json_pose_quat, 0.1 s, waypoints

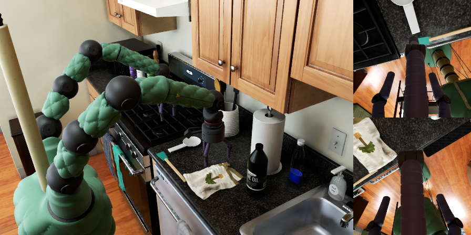R 558 -271 286, 0 0 -100, 0 -100 0, 102. L 604 236 227, 0 0 -100, 19 -98 0, 75. Camera -7 -1103 1027, 39 78 -49, 88 -48 -5
{"right": {"position": [0.558, -0.271, 0.286], "rotation": [0.000, 1.000, 0.000, -0.001], "gripper": 0.102}, "left": {"position": [0.604, 0.236, 0.227], "rotation": [0.002, -0.995, -0.096, 0.001], "gripper": 0.075}}

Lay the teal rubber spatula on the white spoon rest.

{"right": {"position": [0.559, -0.271, 0.286], "rotation": [0.000, 1.000, 0.000, 0.000]}, "left": {"position": [0.592, 0.211, 0.194], "rotation": [0.000, -0.992, -0.129, 0.000], "gripper": 0.077}}
